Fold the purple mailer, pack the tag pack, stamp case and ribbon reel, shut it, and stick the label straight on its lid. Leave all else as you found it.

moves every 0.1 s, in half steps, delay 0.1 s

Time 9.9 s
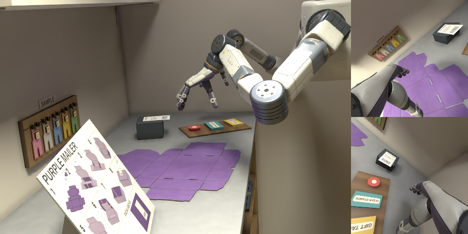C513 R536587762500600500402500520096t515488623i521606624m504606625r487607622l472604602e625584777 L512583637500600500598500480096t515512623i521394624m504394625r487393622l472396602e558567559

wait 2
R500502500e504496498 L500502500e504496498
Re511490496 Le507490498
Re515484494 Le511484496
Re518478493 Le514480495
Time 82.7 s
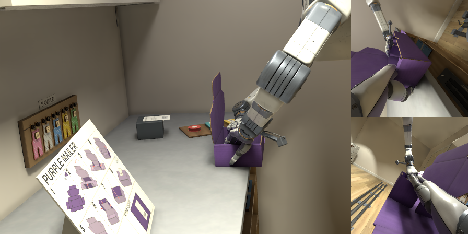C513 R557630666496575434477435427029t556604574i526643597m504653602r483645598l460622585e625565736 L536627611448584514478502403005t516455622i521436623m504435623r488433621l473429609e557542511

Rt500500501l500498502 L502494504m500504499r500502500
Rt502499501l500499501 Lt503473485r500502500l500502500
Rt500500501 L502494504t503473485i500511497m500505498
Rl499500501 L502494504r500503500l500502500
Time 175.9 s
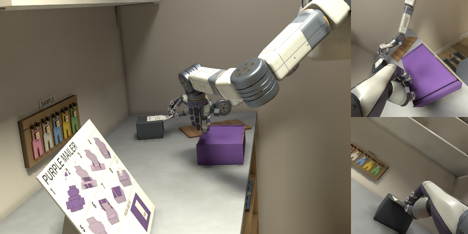C513 R487609727414550501450414500000t515540624i522550625m504553624r488548621l472549609e610565734 L517601629502600500486500401018t515470624i521436625m504437625r488436621l473434609e544548532

R517472500m501496499
R518464499
R524438495
R532414487
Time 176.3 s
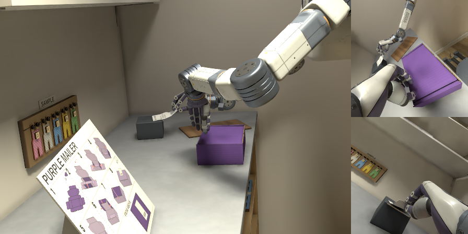C513 R491603727414550501450414501000t515540624i522549625m504553625r488546621l472549609e617563737 L516602629502600500486500401018t515470624i521436625m504437625r488436621l473434609e544548532

R545414466500502503500t503513496m500496498e568494513
R557436440500504503500e570510493
R564468421499506504500e568524473
R566488412501508506500e560530463
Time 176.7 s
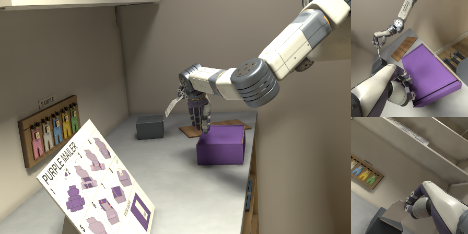C513 R500588721413550502450413501000t515540624i522549625m504553625r488546621l472549609e630562739 L517602629502600500486500401018t515470624i521436625m504437625r488436621l473434609e544548532

R568502409501508506500
R568504406502508504500
R567504408500506503500
R568502406499506504500
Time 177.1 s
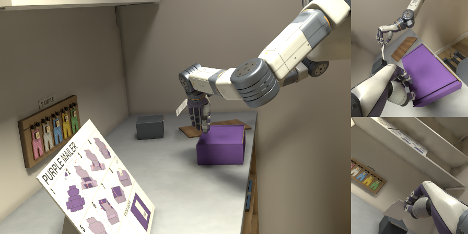C513 R513586703412547507453412503000t515540624i522549625m504553625r488546621l472549609e641568731 L517602629502600500486500401018t515470624i521436625m504437625r488436621l473434609e544548532

R568504406499506504500
R568504406501508506500e541524446
R567504408502508504500
R564504405500506503500
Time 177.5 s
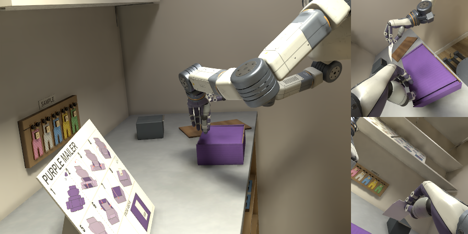C513 R527587685411545511456411506000t515540624i522549625m504553625r488546621l472549609e651573721 L517602629502600500486500401018t515470624i521436625m504437625r488436621l473434609e544548532

R553506400500506503500t504513495i499492497m500495497
R539510394500504503500
R520516390
R502520397499500502500e481528428
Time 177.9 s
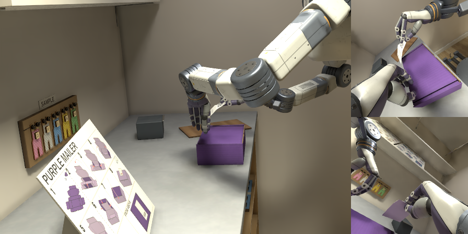C513 R538588665411543516458410507000t515540624i522549625m504552624r488546621l472549609e657578706 L517601629502600500486500401018t515470624i521436625m504437625r488436621l473434609e544548532

R499532432
R504544471
R515550496
R521548498
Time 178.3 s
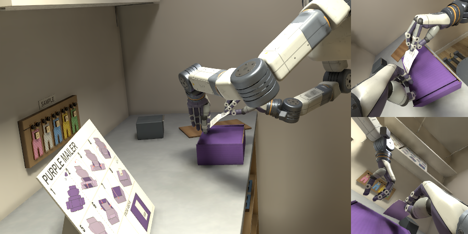C513 R539594651411542516459409508000t516540624i522549625m504552624r488546621l472549609e654582696 L517602628502600500486500401018t515470624i521436625m504437625r488436621l473434609e544548532

R522544497
R521538496
R514530498
R508522499
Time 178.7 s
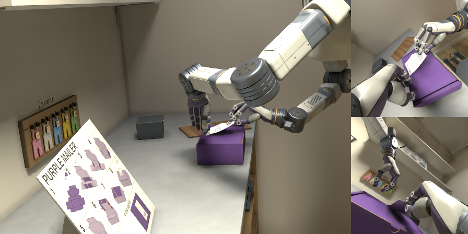C513 R543602650411542516459409508000t516540624i522549625m504552624r488546621l472549609e654582697 L517602629502600500486500401018t515470624i521436625m504437625r488436621l473434609e544548532

R504512501
hold
hold
hold
